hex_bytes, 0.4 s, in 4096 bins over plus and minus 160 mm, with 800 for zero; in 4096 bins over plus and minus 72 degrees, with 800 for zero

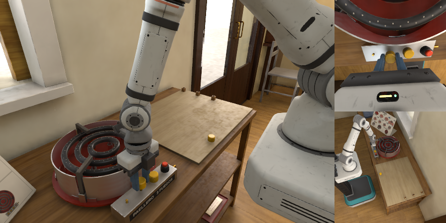R -75 456 445, -1 100 1, 62 0 78, 29. Base. Camera 535, 0 46 89, 100 0 0

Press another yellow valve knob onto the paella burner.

8097FD877800800807FFF800800800
